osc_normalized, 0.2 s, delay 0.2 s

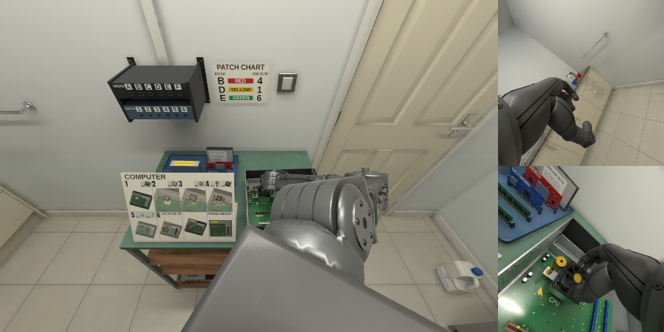R 292 -560 76, 1 1 -100, 53 -85 0, 44, tips 12 10 105, 19 67 105, 5 67 105, -9 36 47, -18 35 43. L 530 300 378, 41 8 -91, -90 15 -40, 28, tips 13 -11 91, 13 -67 92, 5 -36 62, -8 -34 55, -18 -33 50. Base. Head -60 46. Camera 92 -71 772, 35 -61 -72, -87 -50 0

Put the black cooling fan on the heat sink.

[-0.004, 0.000, -0.014, 0.000, 0.000, 0.000, 0.28, 0.000, 0.000, 0.000, 0.000, 0.000, 0.000, 0.000, 0.000, 0.000, 0.000, 0.000, 0.000, 0.000, 0.000, 0.000, -0.003, 0.003, 0.001, 0.000, 0.000, 0.000, 0.29, 0.000, 0.000, 0.000, 0.000, 0.000, 0.000, 0.000, 0.000, 0.000, 0.000, 0.000, 0.000, 0.000, 0.000, 0.000, 0.000, 0.000, 0.000, 0.000, 0.000]
